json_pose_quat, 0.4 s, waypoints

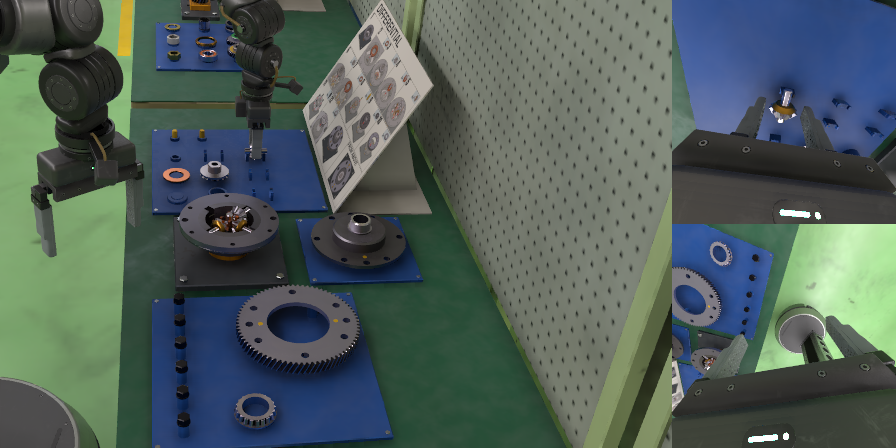R 420 -360 312, 0 0 -100, -73 -69 0, 110. L 557 405 33, 0 0 -100, 20 -98 0, 50. Base. Camera 707 -1318 987, 2 83 -55, 100 3 9
{"right": {"position": [0.420, -0.360, 0.312], "rotation": [0.000, -0.919, 0.395, -0.001], "gripper": 0.110}, "left": {"position": [0.557, 0.405, 0.033], "rotation": [0.000, 0.995, 0.100, 0.000], "gripper": 0.050}, "base": [0.000, 0.000, 0.000]}

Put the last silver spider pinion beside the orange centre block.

{"left": {"gripper": 0.031}}
